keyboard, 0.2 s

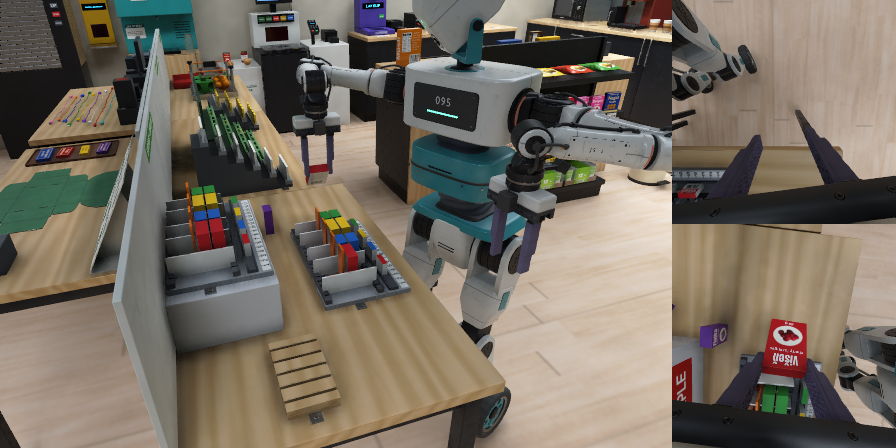R -67 529 1283, -1 100 0, 96 0 27, 58. L 350 544 815, 0 100 0, 45 0 -90, 67. Base. Camera 706, -1 49 87, 100 3 0

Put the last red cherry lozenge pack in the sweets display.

R> d5 r16 s14 k1 e2 x3
